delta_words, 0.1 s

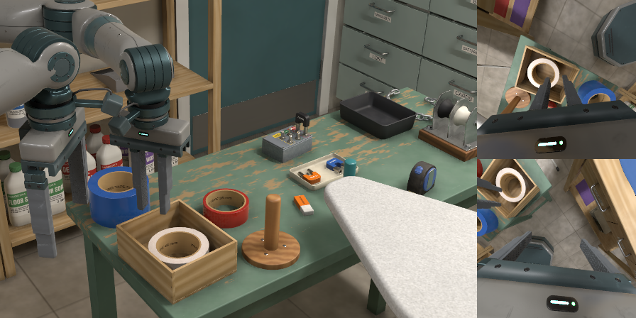R -246 625 886, 0 100 0, -15 0 -99, 128. L -136 715 1072, 1 100 0, -95 0 31, 32. Camera 847, 1 50 87, 100 -2 0

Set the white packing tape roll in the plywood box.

R right 0 tipaway 0 L up 40 tipaway 0
